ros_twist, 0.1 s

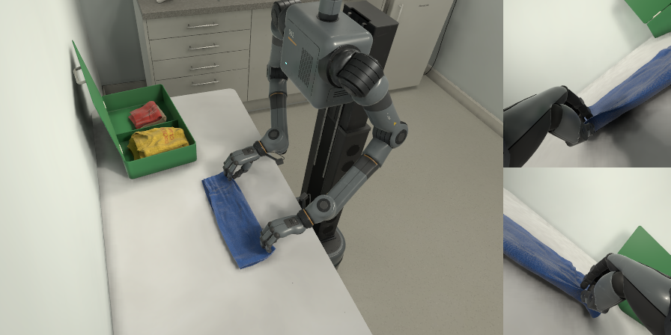R 355 18 40, 44 1 -90, 90 1 44, 2, tips 17 42 121, 25 60 125, 6 61 125, -13 55 121. L 351 341 40, 44 0 -90, -90 0 -44, 2, tips 18 -41 122, 25 -60 125, 6 -59 125, -13 -54 121. Base. Camera 724 977 1106, -30 -65 -70, -93 38 5

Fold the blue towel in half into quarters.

right_twist: {linear: {x: -0.032, y: 0.002, z: -0.014}, angular: {x: 0.00, y: 0.00, z: 0.00}}
right_gripper: {position: 0.000}
right_thumb: {thumb_x: 0.000, thumb_y: 0.000, thumb_z: 0.000}
right_index: {index_x: 0.000, index_y: 0.000, index_z: 0.000}
right_middle: {middle_x: 0.000, middle_y: 0.000, middle_z: 0.000}
right_ring: {ring_x: 0.000, ring_y: 0.000, ring_z: 0.000}
left_twist: {linear: {x: -0.037, y: 0.000, z: -0.015}, angular: {x: 0.00, y: 0.00, z: 0.00}}
left_gripper: {position: 0.000}
left_thumb: {thumb_x: 0.000, thumb_y: 0.000, thumb_z: 0.000}
left_index: {index_x: 0.000, index_y: 0.000, index_z: 0.000}
left_middle: {middle_x: 0.000, middle_y: 0.000, middle_z: 0.000}
left_ring: {ring_x: 0.000, ring_y: 0.000, ring_z: 0.000}
cmd_vel: {linear: {x: 0.000, y: 0.000}, angular: {z: 0.00}}
